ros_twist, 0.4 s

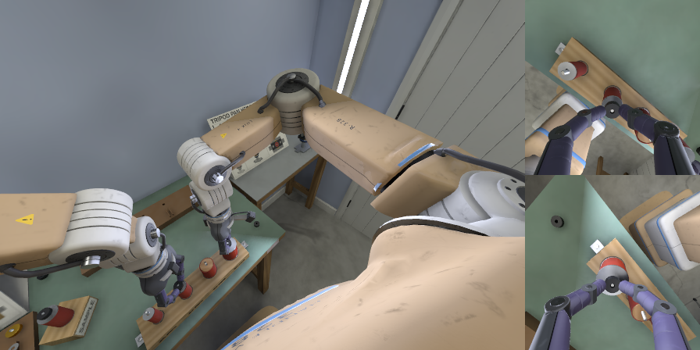R 341 -112 107, 0 0 -100, -83 56 -1, 16, tips 0 -17 146, 0 16 146. L 318 43 105, 0 0 -100, 78 -63 0, 16, tips 0 16 146, 0 -16 146. Base. Camera 85 -50 610, 58 -44 -69, -60 -80 0

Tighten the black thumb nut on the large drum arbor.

right_twist: {linear: {x: 0.000, y: 0.001, z: -0.001}, angular: {x: 0.00, y: 0.01, z: -2.06}}
right_gripper: {position: 0.001}
right_thumb: {thumb_x: 0.000, thumb_y: 0.000, thumb_z: 0.000}
right_index: {index_x: 0.000, index_y: 0.000, index_z: 0.000}
left_twist: {linear: {x: 0.001, y: 0.001, z: -0.001}, angular: {x: 0.00, y: 0.00, z: -1.97}}
left_gripper: {position: 0.001}
left_thumb: {thumb_x: 0.000, thumb_y: 0.000, thumb_z: 0.000}
left_index: {index_x: 0.000, index_y: 0.000, index_z: 0.000}
cmd_vel: {linear: {x: 0.000, y: 0.000}, angular: {z: 0.000}}
